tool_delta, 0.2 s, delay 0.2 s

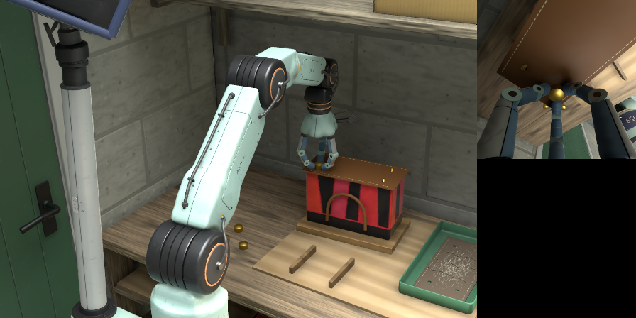R 173 789 1581, 0 100 0, -32 0 -95, 21, tips 0 -20 145, 16 9 145, -15 9 145. Base. Camera 990, -2 44 90, 100 5 0

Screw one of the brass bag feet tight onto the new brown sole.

R500499496500500495486t500502499i497498499m503497499 B500500500
